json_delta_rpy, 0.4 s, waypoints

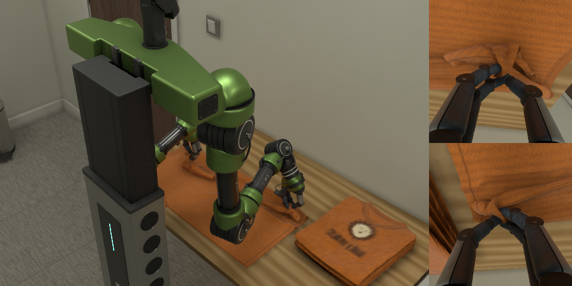R 462 -178 827, 10 2 -99, -2 100 2, 0, tips 0 -5 146, 12 6 147, -12 5 147. L 374 277 851, 11 -4 -99, -1 100 -4, 0, tips 0 3 146, 12 -8 147, -12 1 146. Base. Camera -701 -1036 2109, 55 60 -58, 74 -67 0

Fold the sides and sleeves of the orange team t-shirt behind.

{"right": {"position": {"x": 26.8, "y": -0.9, "z": 12.7}, "rotation": {"roll": -0.1, "pitch": -1.8, "yaw": 0.0}, "thumb": {"thumb_x": 0.0, "thumb_y": 28.4, "thumb_z": -18.3}, "index": {"index_x": 0.0, "index_y": -24.7, "index_z": -13.5}, "middle": {"middle_x": 0.0, "middle_y": -23.6, "middle_z": -12.6}}, "left": {"position": {"x": 39.6, "y": -1.0, "z": 22.7}, "rotation": {"roll": -0.1, "pitch": 0.1, "yaw": 0.0}, "thumb": {"thumb_x": 0.0, "thumb_y": -28.7, "thumb_z": -19.2}, "index": {"index_x": 0.0, "index_y": 24.8, "index_z": -13.3}, "middle": {"middle_x": 0.0, "middle_y": 19.8, "middle_z": -11.9}}, "base": {"forward": -0.3, "left": 0.1, "turn_left": 0.0}}
